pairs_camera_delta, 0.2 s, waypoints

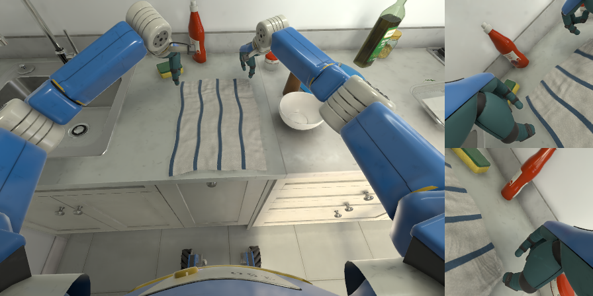R 97 -300 768, 7 51 85, -42 -76 50, 20, tips 15 22 124, 15 71 125, 6 44 74. L -147 -235 644, 0 57 82, 4 82 -57, 20, tips 15 -23 125, 15 -71 126, 6 -44 75. Base. Camera 1420, 0 -56 -83

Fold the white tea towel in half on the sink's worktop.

R: position x=-3 y=+3 z=-2 rotation rx=-1.1 ry=+3.6 rz=+8.7 grip=+1 thumb thumb_x=+0 thumb_y=+0 thumb_z=+0 index index_x=+0 index_y=+1 index_z=+0 middle middle_x=+0 middle_y=+0 middle_z=+0 | L: position x=+2 y=-26 z=+49 rotation rx=+0.7 ry=+0.0 rz=+0.0 grip=+1 thumb thumb_x=+0 thumb_y=+0 thumb_z=+0 index index_x=+0 index_y=+0 index_z=+0 middle middle_x=+0 middle_y=+0 middle_z=+0 | base forward=+0 left=+0 turn_left=+0.0
